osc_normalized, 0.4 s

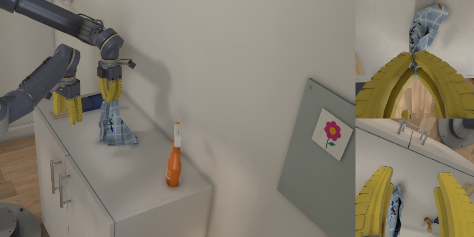R 514 -91 954, 0 0 -100, -88 48 0, 71. L 629 55 972, 5 -3 -100, 77 -63 6, 0. Camera 1129 -1434 1907, -13 83 -54, 97 21 9

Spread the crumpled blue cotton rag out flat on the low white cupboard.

[-0.037, -0.015, -0.183, 0.003, 0.004, 0.161, -0.27, -0.283, 0.200, -0.350, 0.041, 0.063, 0.141, 0.98]
